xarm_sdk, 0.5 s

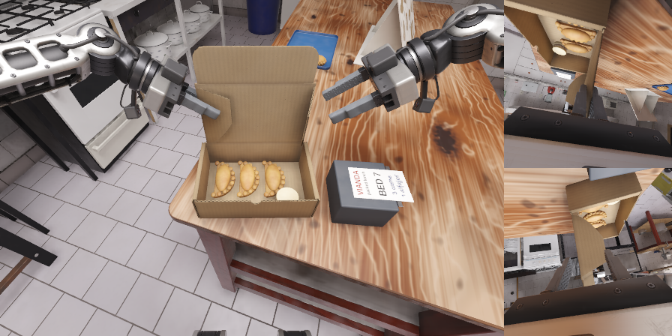R 487 -154 198, 1 80 -60, -100 1 0, 60. L 506 78 171, -1 -82 -57, 100 -1 0, 7. Base. Head 0 52. Camera 115 0 473, 62 0 -78, 0 -100 0
right.set_servo_cartesian([486.5, -154.3, 198.4, -179.9, 53.3, -90.4])
right.set_gripper_position(463)
left.set_servo_cartesian([505.7, 78.5, 170.8, -179.8, 55.0, 89.5])
left.set_gripper_position(58)
base.move(0.0, 0.0, 0.0)
head.move(0.0, 51.6)

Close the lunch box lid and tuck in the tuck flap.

right.set_servo_cartesian([552.4, -147.2, 270.1, -179.9, 27.7, -89.9])
right.set_gripper_position(432)
left.set_servo_cartesian([506.1, 78.6, 170.8, -179.9, 54.9, 89.7])
left.set_gripper_position(39)
head.move(0.0, 51.5)
